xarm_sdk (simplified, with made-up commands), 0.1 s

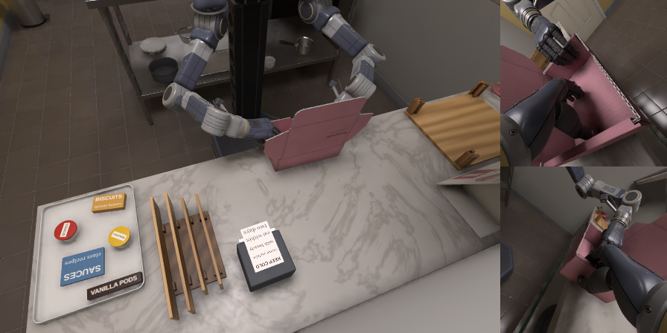R 502 -151 858, -1 27 -96, -3 96 27, 16, tips 15 42 123, 21 72 125, 4 72 125, -13 71 121, -28 71 109. L 553 16 837, 15 -1 -99, 3 100 -1, 74, tips 14 -1 124, 20 -91 125, 4 -91 125, -13 -92 122, -28 -93 108. Base. Camera 1029 -407 1567, -52 20 -83, 33 94 3
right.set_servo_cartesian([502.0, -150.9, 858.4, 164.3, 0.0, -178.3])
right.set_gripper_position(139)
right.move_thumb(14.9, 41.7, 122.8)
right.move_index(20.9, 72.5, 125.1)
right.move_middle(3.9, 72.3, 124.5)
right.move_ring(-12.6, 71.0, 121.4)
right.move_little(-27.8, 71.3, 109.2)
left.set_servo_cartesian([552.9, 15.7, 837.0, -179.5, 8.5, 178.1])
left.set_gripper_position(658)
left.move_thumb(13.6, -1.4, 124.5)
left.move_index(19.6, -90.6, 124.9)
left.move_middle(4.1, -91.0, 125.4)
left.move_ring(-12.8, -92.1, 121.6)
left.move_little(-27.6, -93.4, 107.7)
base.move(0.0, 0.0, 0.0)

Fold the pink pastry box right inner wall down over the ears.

right.set_servo_cartesian([502.9, -155.9, 862.8, 164.0, 0.0, -178.4])
right.set_gripper_position(4)
right.move_thumb(16.4, 66.4, 110.3)
right.move_index(20.9, 57.2, 121.0)
right.move_middle(4.2, 66.6, 122.4)
right.move_ring(-12.2, 67.3, 120.5)
right.move_little(-27.8, 69.6, 109.2)
left.set_servo_cartesian([553.5, 18.3, 819.9, -180.3, 8.1, 177.9])
left.set_gripper_position(648)
left.move_thumb(14.6, -2.9, 124.9)
left.move_index(20.7, -90.6, 125.9)
left.move_middle(4.1, -90.4, 125.4)
left.move_ring(-12.9, -92.3, 121.4)
left.move_little(-27.6, -93.3, 107.3)
base.move(0.1, 0.0, 0.0)
